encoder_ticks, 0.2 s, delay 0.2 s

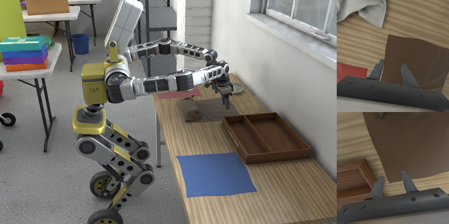R joints 100 16 -104 58 -84 77 -138, 608 -111 75, 19 0 -98, 0 100 0, 46. L joints 100 13 -104 56 97 -78 42, 609 94 75, 19 0 -98, 0 -100 0, 46. Torso joints 221. Base. Camera 51 -1626 866, 14 87 -47, 99 -16 0
3180,2227,867,2709,1097,2929,475,46,3181,2192,861,2681,3155,1166,2530,46,221,0,0,2048

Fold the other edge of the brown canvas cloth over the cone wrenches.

3135,2191,841,2633,1002,2772,476,46,3141,2149,819,2599,3072,1326,2530,46,219,0,0,2048
